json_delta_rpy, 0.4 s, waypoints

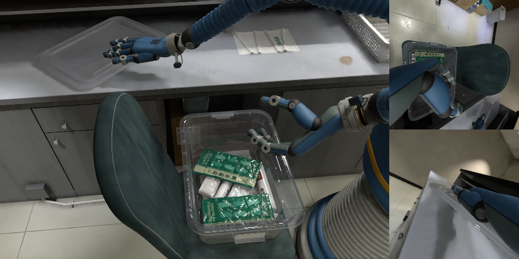R 999 -613 761, 39 -16 -91, 85 -32 42, 32, tips 92 165 119, 46 224 161, 7 222 182, -30 231 155. L 592 -91 947, 71 -70 -9, -30 -41 86, 74, tips 27 -25 198, 37 -125 199, 7 -125 199, -22 -127 194. Camera 834 540 1584, -5 -69 -72, -100 9 -1

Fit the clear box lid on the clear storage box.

{"right": {"position": {"x": 68.5, "y": 72.3, "z": -2.0}, "rotation": {"roll": -0.1, "pitch": -1.6, "yaw": 5.8}, "grip": 0.20, "thumb": {"thumb_x": -0.1, "thumb_y": 0.0, "thumb_z": 0.0}, "index": {"index_x": 0.6, "index_y": 4.3, "index_z": -6.1}, "middle": {"middle_x": 0.0, "middle_y": 0.0, "middle_z": -0.1}, "ring": {"ring_x": 0.0, "ring_y": -0.7, "ring_z": 0.6}}, "left": {"position": {"x": 0.0, "y": -1.0, "z": -1.1}, "rotation": {"roll": 0.2, "pitch": -0.1, "yaw": -0.7}, "grip": 0.49, "thumb": {"thumb_x": 0.2, "thumb_y": 0.4, "thumb_z": 0.0}, "index": {"index_x": 0.0, "index_y": -0.2, "index_z": 0.0}, "middle": {"middle_x": -0.1, "middle_y": -0.1, "middle_z": 0.6}, "ring": {"ring_x": 0.0, "ring_y": 0.2, "ring_z": 0.0}}}
